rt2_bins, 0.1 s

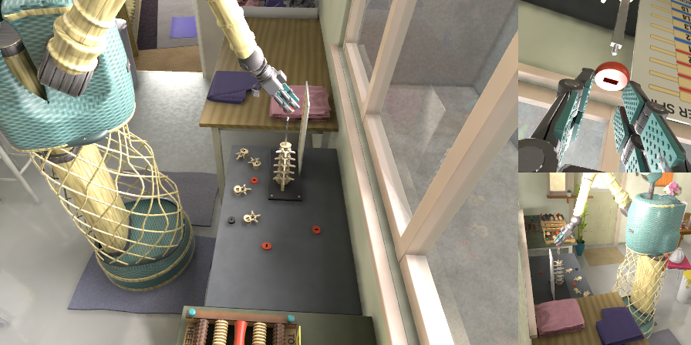R 777 -223 453, 62 -16 -77, 25 97 0, 32. Base. Camera 462 -1223 1171, 13 68 -72, 98 -19 0

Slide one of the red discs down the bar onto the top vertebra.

0 128 128 124 128 128 128 193 128 128 128
